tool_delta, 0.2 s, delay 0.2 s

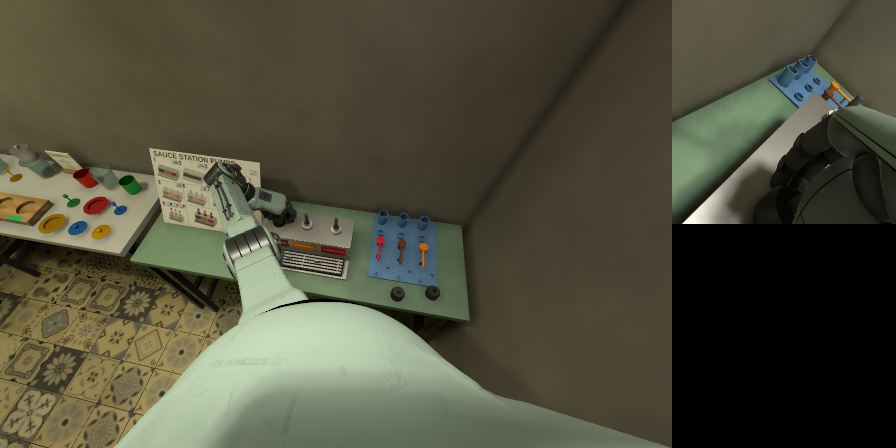R -208 811 574, 0 100 0, 100 0 2, 40, tips 26 28 149, 30 85 150, 9 90 150, -14 52 67. Base. Head -8 56. Camera 945, 0 83 56, 100 0 0

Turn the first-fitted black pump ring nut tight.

R499499500500499500519t494490500i501511500m500505500r500498508 B500500500
